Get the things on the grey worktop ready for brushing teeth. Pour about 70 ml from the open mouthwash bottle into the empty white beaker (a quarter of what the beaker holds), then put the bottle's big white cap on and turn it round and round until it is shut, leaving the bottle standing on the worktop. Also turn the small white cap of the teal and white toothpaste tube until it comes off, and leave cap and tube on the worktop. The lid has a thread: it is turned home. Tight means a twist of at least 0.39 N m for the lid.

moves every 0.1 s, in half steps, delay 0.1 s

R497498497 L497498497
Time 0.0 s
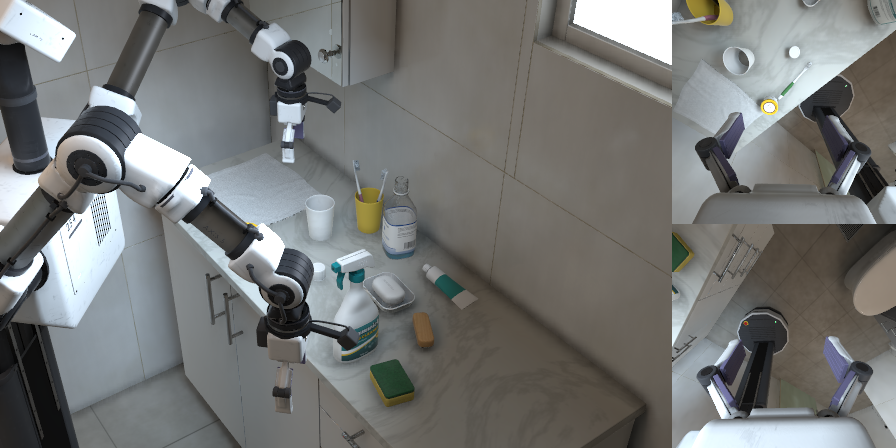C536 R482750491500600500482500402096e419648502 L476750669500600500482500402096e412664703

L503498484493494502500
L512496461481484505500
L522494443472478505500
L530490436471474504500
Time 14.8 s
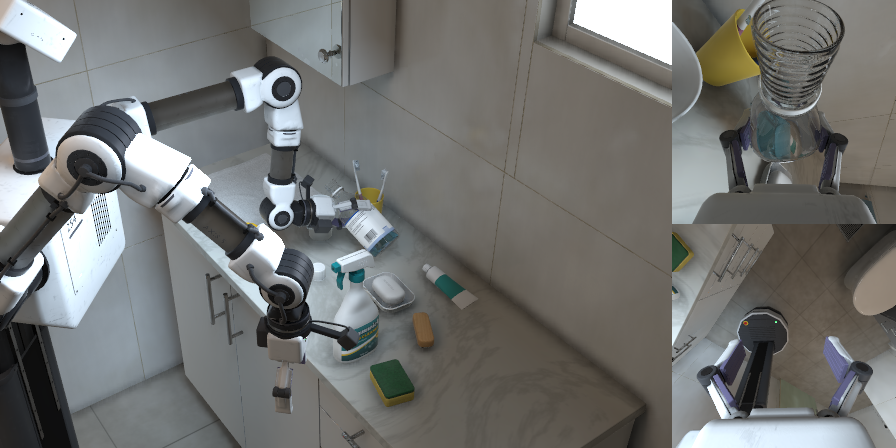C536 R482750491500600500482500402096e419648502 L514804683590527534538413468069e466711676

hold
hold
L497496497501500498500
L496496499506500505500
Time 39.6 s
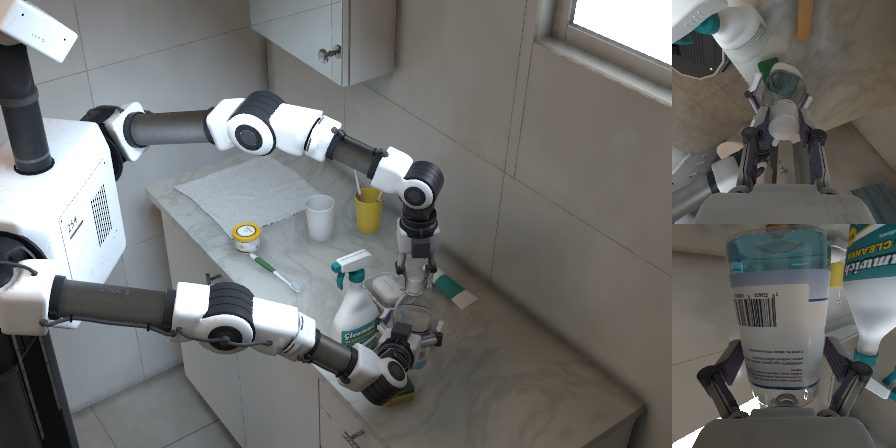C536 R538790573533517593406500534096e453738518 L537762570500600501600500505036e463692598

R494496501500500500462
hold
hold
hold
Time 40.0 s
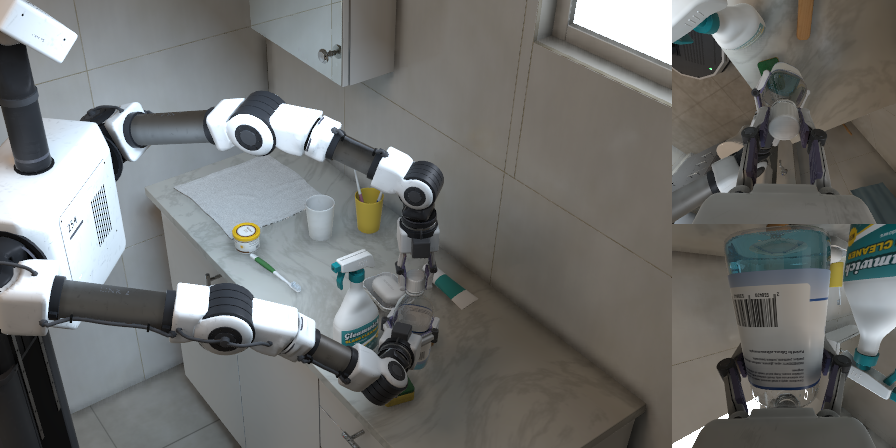C536 R538790573533517593406500534071e452738518 L537762570501600501600499505036e464692598

R493496499
hold
L493496502499498502500
hold
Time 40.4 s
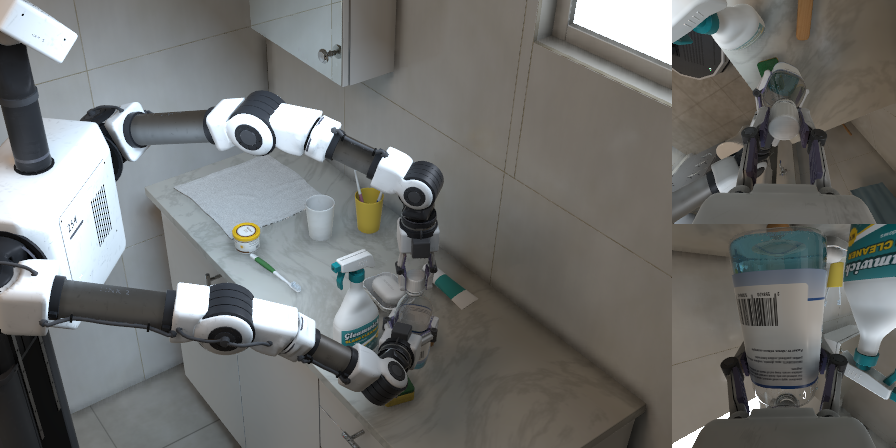C536 R538790573533517593406500534068e452738518 L537762570501600501600499506036e463692598

hold
L493498502499522502500
L492498501499548502500
R493496499 L492496501502576501500
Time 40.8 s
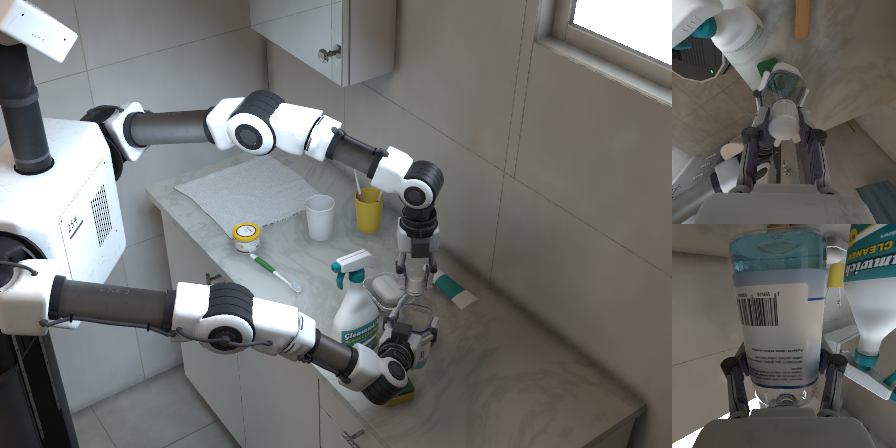C536 R538790573534518593406500534068e453738518 L537762570501600501600499502036e463691598

L493496499502596501500
L494498501500606503500
L493498502500608503500
L493498502500608503500
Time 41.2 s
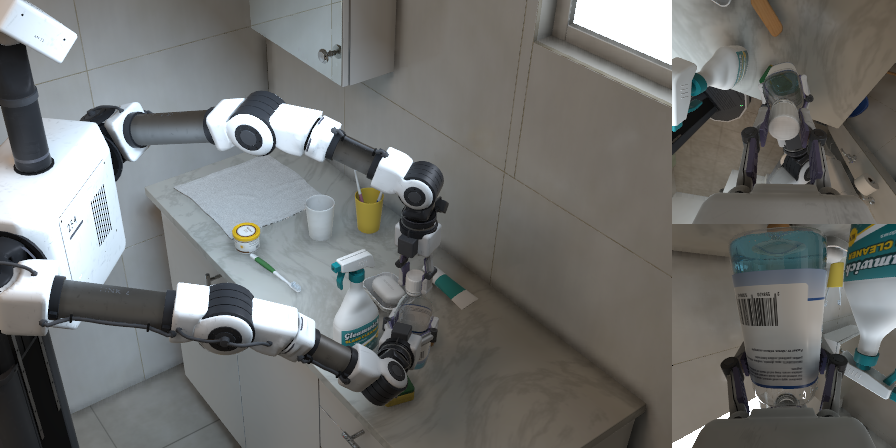C536 R538790572534518593406500534068e453738518 L537763570501600501577500436036e464692598

L493496502500610500500
L493496502500610500500
L493496502502608501500
L494498501502608501500
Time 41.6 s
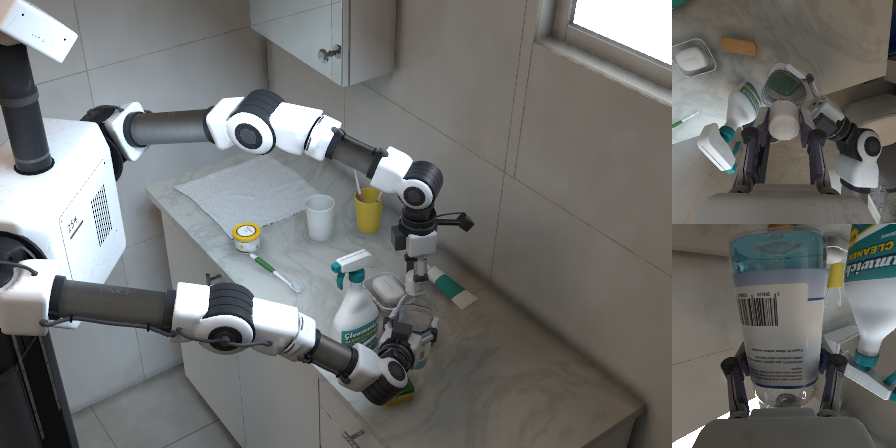C536 R538790573534518593406501534068e453738518 L537763570501600501512500401036e463691598

L494498501502608501500
L494498501500608500500
L494496501499608502500
L493496502499610502500
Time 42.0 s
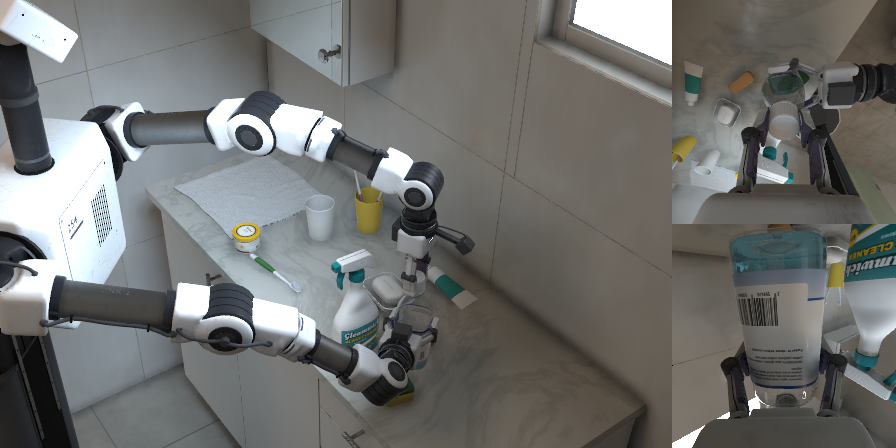C536 R538790573534517593406500534068e452738518 L537763570501600501441501419036e464692598

L493496502500604500500
L494496501500580500500
L493496499500554500500
L493498499499534502500
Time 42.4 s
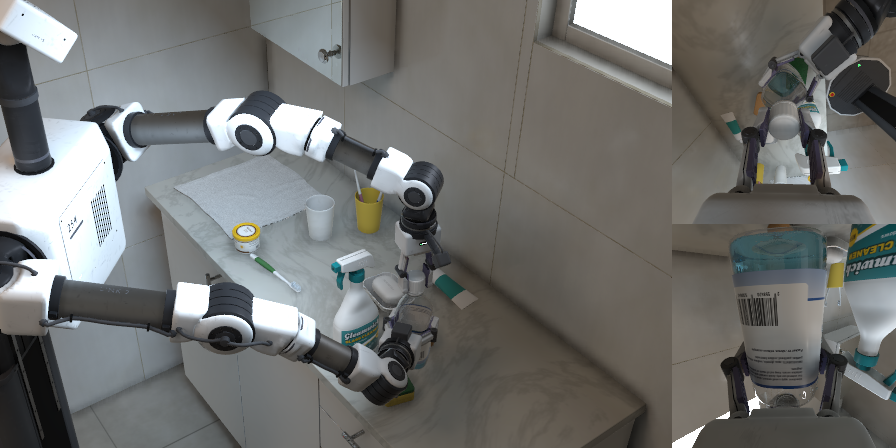C536 R538790573534518593406500534068e453738518 L537763570501600501406501466036e464692598

L494496501499524502500
L493496502499522502500
L493496502499520502500
L492496501499516502500
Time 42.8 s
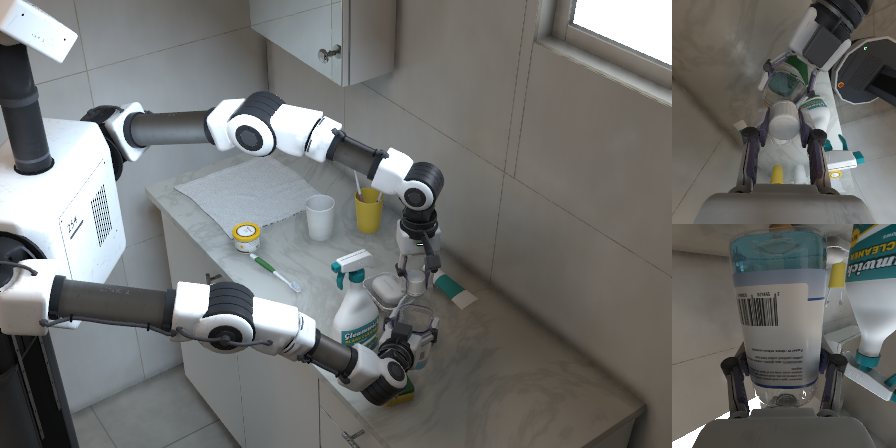C536 R539790572535517592406501535068e453738518 L537763570501600501401501487036e464692598

L492496501499512502500
L492496501499510502500
L492496501499510502500
L492496501499510502500
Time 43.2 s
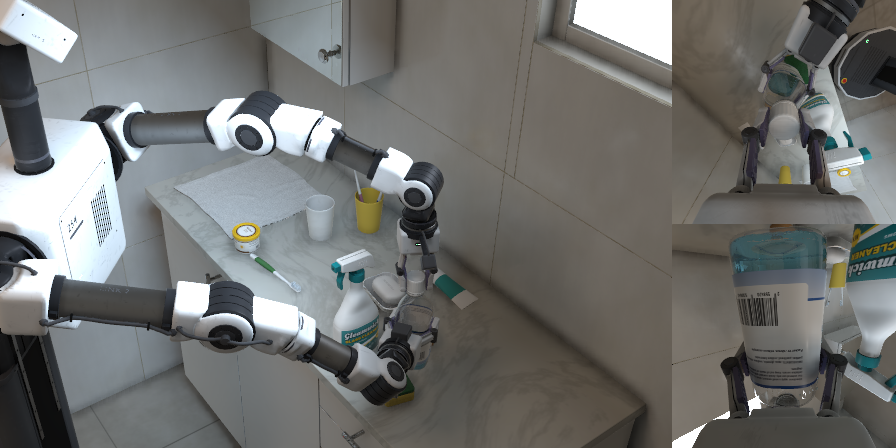C536 R539790572535517592407501536068e453737518 L537763570501600501400501493036e464692598

L492496501499508502500
R493496499500500500500 L494496501500500500500
hold
hold
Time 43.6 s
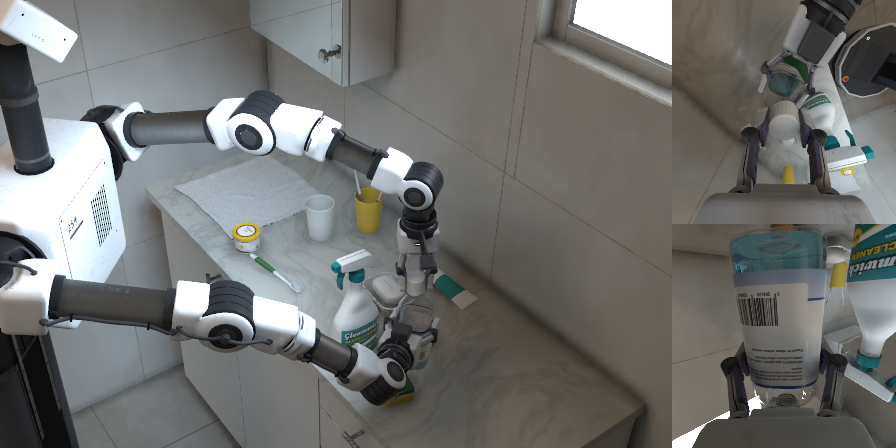C536 R539790572535517592407501536068e453737518 L537763570501600501400501496036e464692598

L495498503
hold
R494496501500500500528
hold
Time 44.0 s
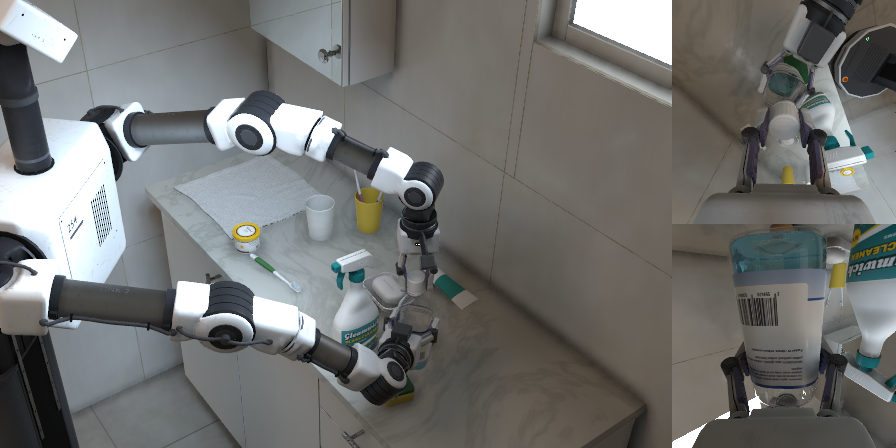C536 R539790572535518592407501536069e453737518 L537763570501600500400501496036e464692598

hold
hold
hold
R487494487
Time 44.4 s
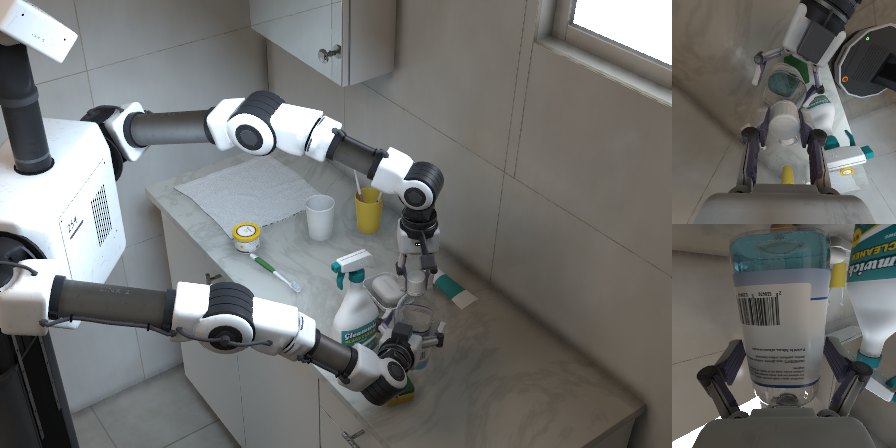C536 R539790572535518592407501536096e453738518 L537763570501600501400501495036e464692598

R483490467
R475484448
R472478437
R469474438 L494488516
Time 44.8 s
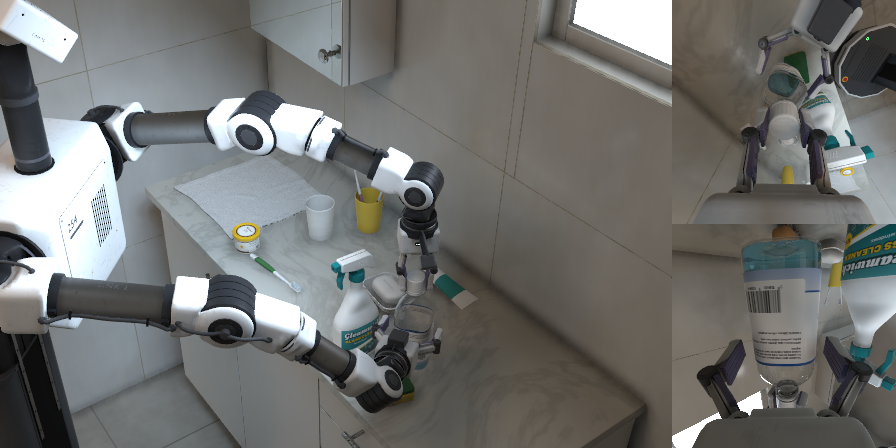C536 R536789565536517592407501536096e454732515 L537763570501600501400501495036e464692598

R471476450 L498478540
R479482469 L501464568
L502456588
L500454604
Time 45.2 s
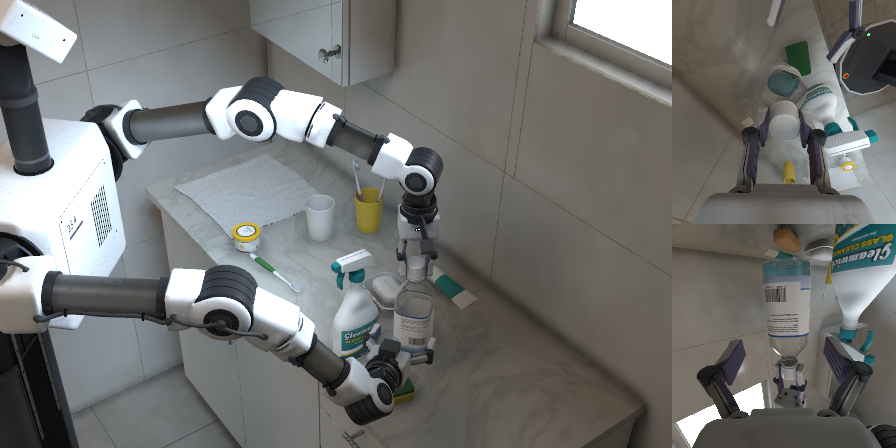C536 R532785556536517592407501536096e454721509 L538759579501600500400501495036e463687602

L494458607
L480468608
L464480606
L445496600
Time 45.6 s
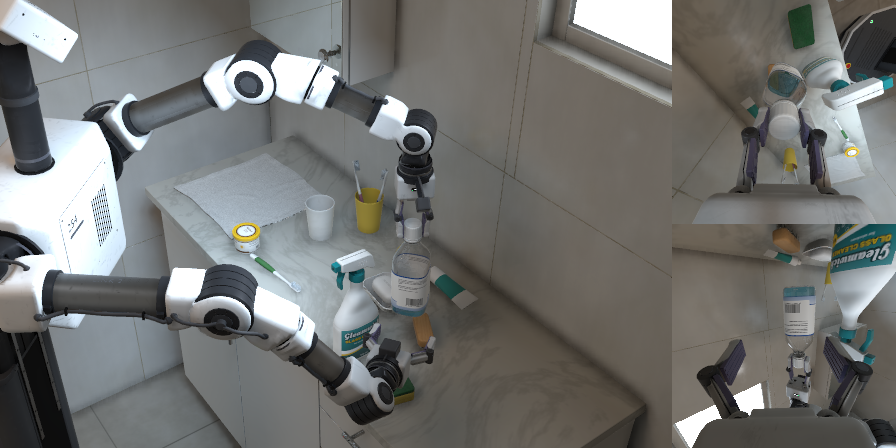C536 R532785556535517592407501536096e454721509 L537752600501600500400501495036e461674614

L430510590
L419526576
R496498499 L414536563
L408548548
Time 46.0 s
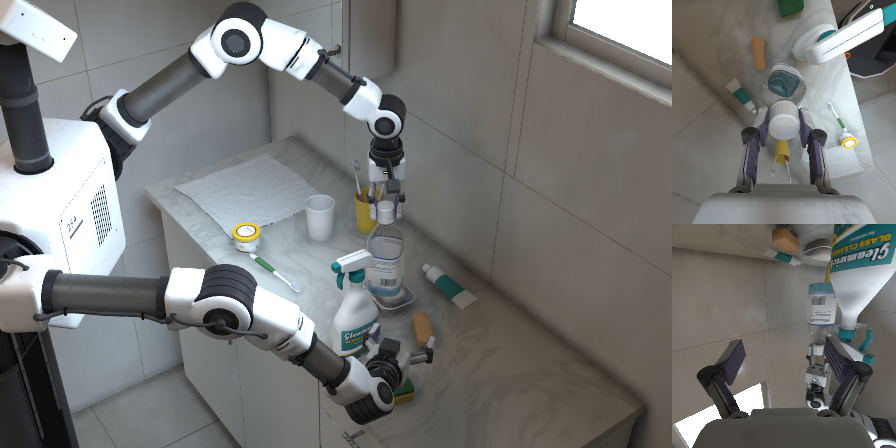C536 R532785556535517592406501535096e454722509 L523755618502600500400502495036e455661627

L405556533500500503500
L404562522
L405562517
L419564513
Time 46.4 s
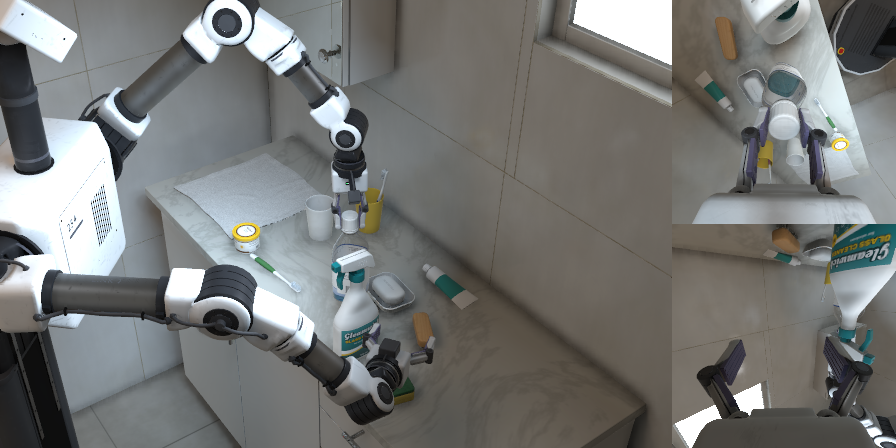C536 R532785556535517592406501535096e454722509 L507766624501600500400501495036e450655634

L435566509
L462558505
L483544502
L494524501
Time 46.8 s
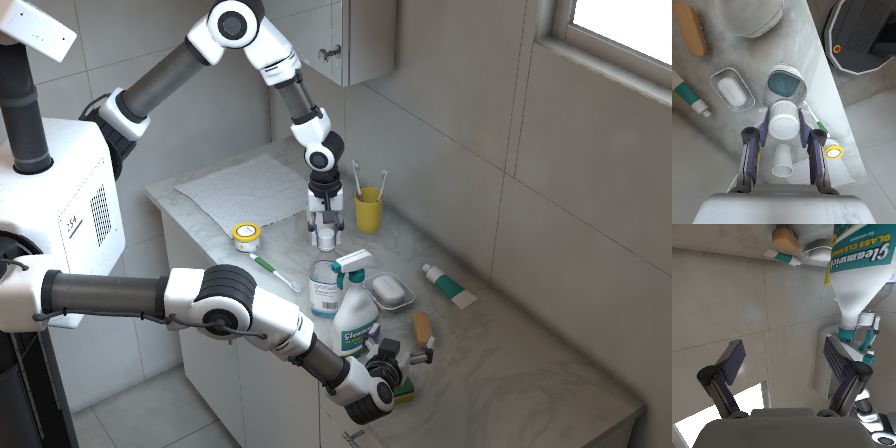C536 R532785556535518592407501536096e454722509 L494780626501600500400501496036e452658636

hold
L496500499
hold
hold
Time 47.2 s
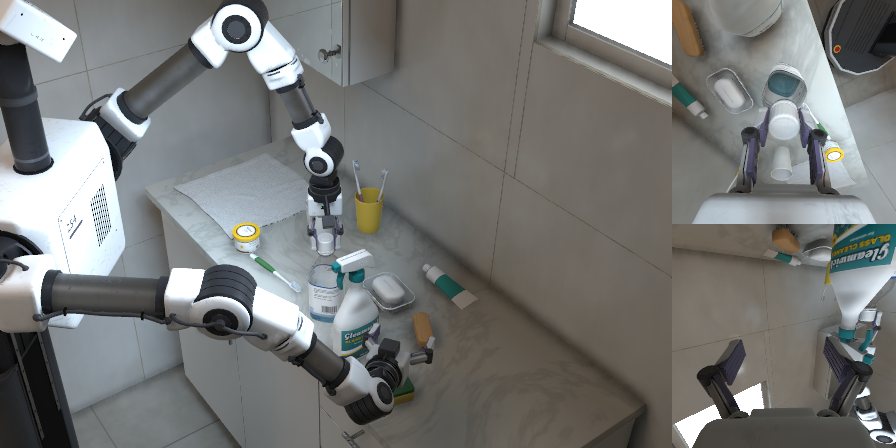C536 R532785556535517592407501536096e454722509 L494782626501600500400501495036e454660636

hold
hold
R497498497
hold
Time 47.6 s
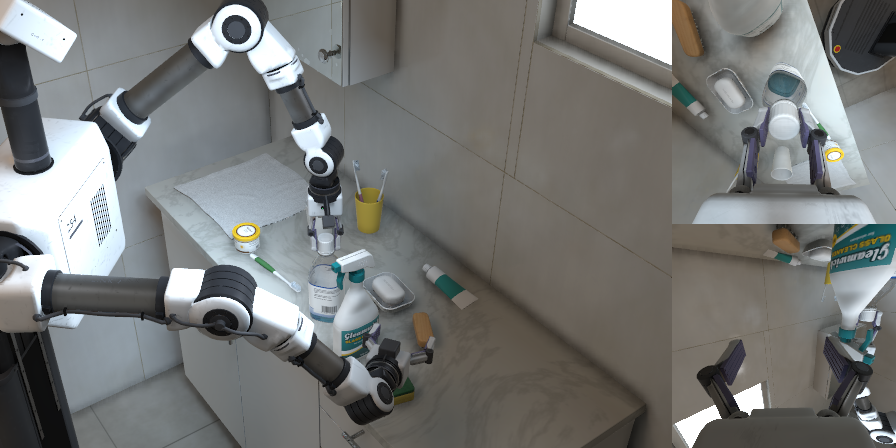C536 R532785556535518592407501536096e454722509 L494782626501600500400501495036e454660636

R497498497
hold
hold
L497498500
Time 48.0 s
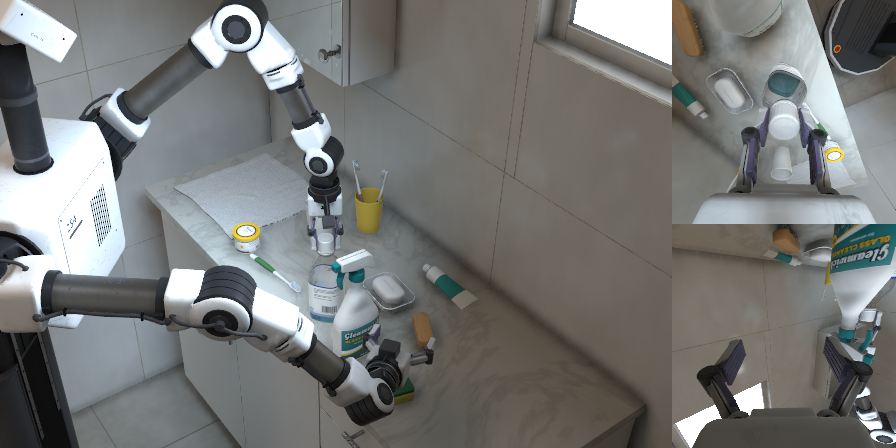C536 R532785556535518592407501536096e454722509 L494782626501600500400501495036e454660636

hold
hold
hold
hold
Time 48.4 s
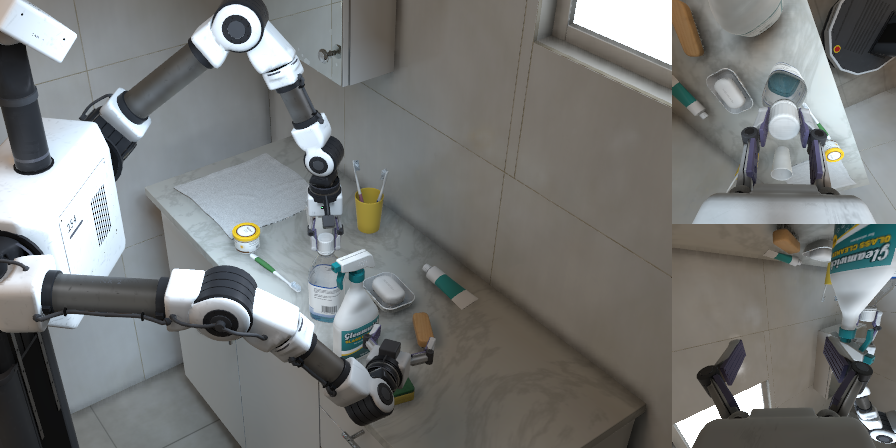C536 R532785556535518592407501536096e454722509 L494782626500600500400500495036e454660636

hold
hold
hold
hold
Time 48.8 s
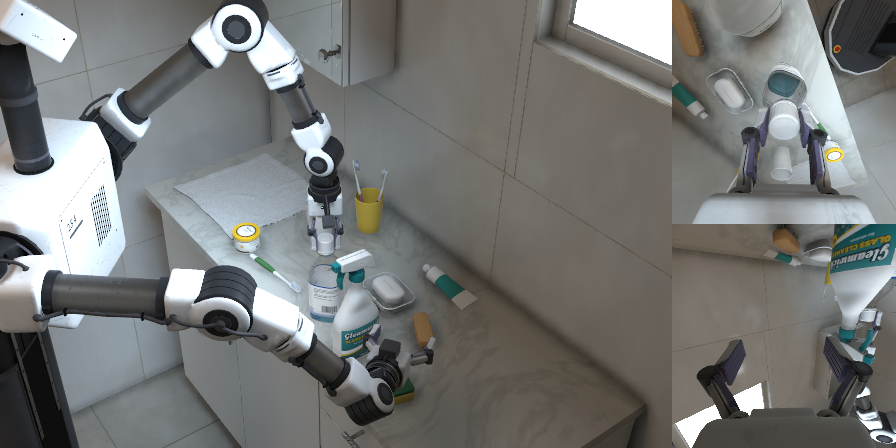C536 R532785556535518592407501536096e454722509 L494782626500600500400500495036e454660636

R503490500505504504500 L497498500500500500523
R508480499508508509496 L497494500
R514472499510510513500 L498474499
R516466500512512517492 L503454497500496500500
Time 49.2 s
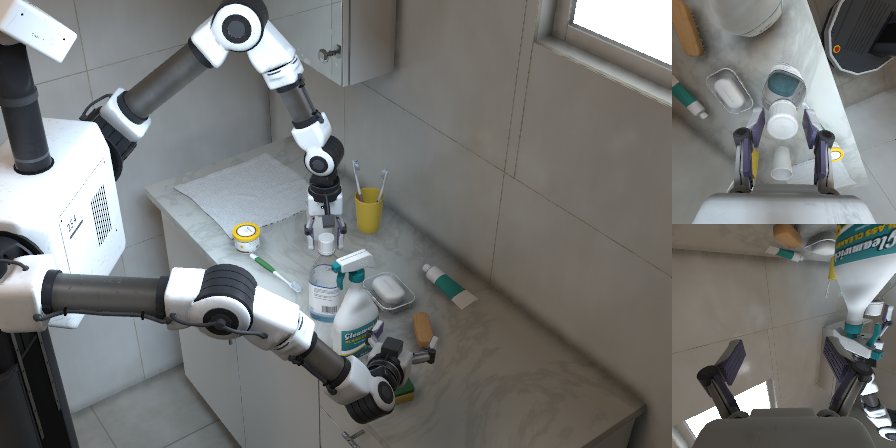C536 R534783556538516591408495539093e454721509 L494782626500600500400500495059e454660637

R517460498515514520500 L518440497500476497500
R520458498518516523497 L535442495498454499500
R524454496519516524500 L554456495497436497500
R525454498522518524496 L565474494495426496500
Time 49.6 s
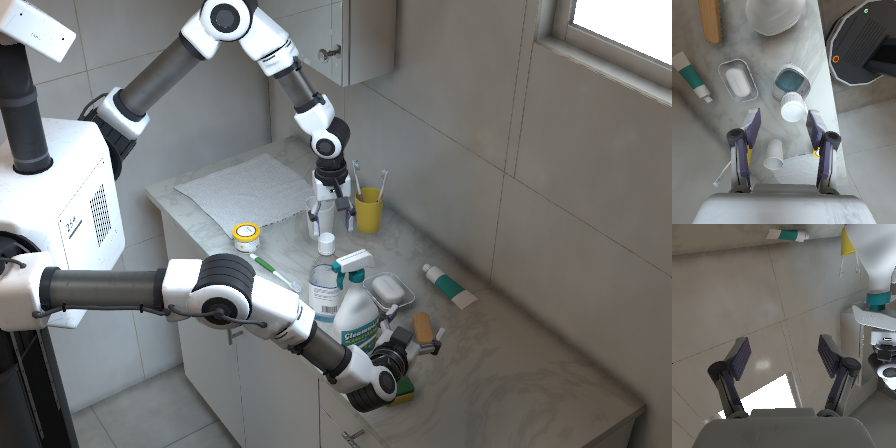C536 R538776556544512589414478546085e454717510 L499771626501600499403501474060e449655637

R524452496524518525500 L570480494494420495500
R524452496524516525496 L568480494491420495500
R522448495524516525500 L565476494491420495500
R519450495525516523496 L564478496490422497500
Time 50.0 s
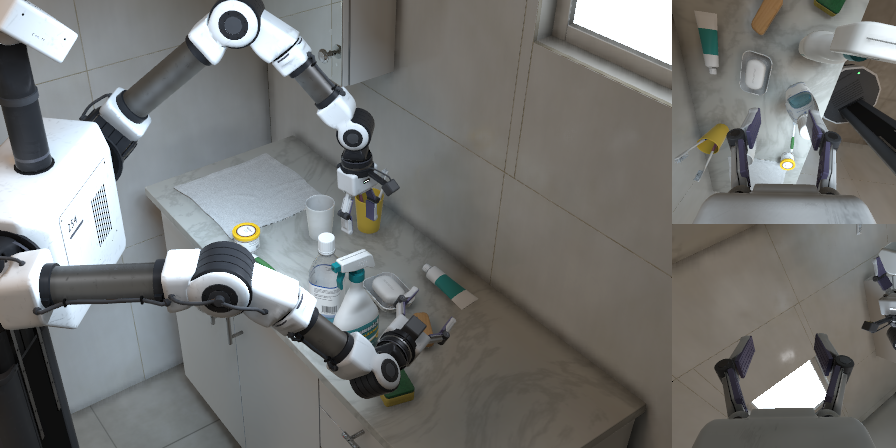C536 R544766555553507585426455550077e454712511 L514766625505600496431501427060e452658637

R518450494526516525500 L564478496488422495500
R518452491526514525497 L564478498487420497500
R518452491528514523500 L563478503487420497500
R518452491528514523496 L562478507485420496500
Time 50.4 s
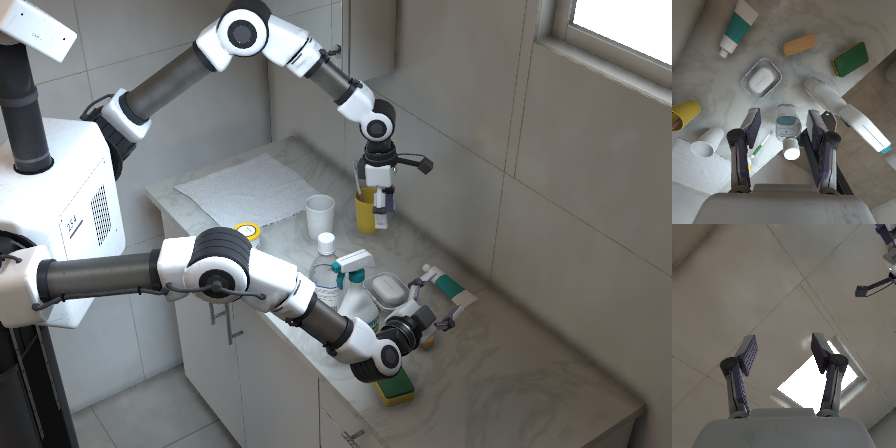C536 R549757554561503580441435547070e453706513 L527762624509599492480494402060e456662637

R516452493528514523500 L561480514485420496500
R514452493529512521496 L559482520484420497503
R512454492529512521500 L558486527484422497500
R512454489529512521497 L556490533484422497500
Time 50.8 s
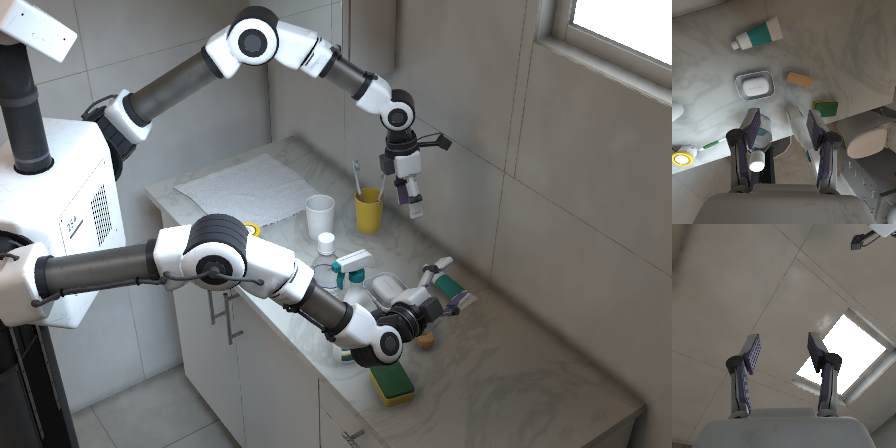C536 R552748553568498574457418537061e452701515 L540759628516598489535484408063e460668639

R513452487532512521500 L553494539484420497500
R512454489532512521496 L549500541483420499500
R509456489530510520500 L542510540483422502500
R507456488532510518497 L538518539483422504500
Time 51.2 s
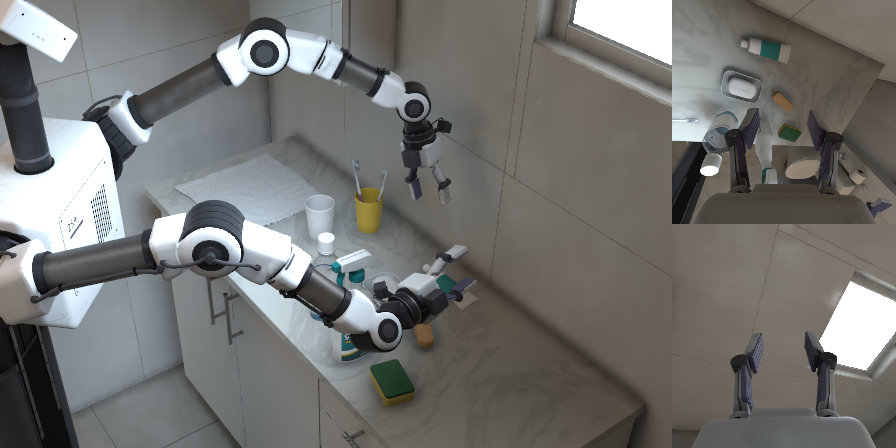C536 R556739551574494567473406521054e451696516 L551758636522597488578475443063e464675643

R507456488532510518500 L532528537482422506500
R507458488532508518497 L525536536484422507500
R506458487533508517500 L519544534482422509500
R505462488530508514497 L511548530484422510500
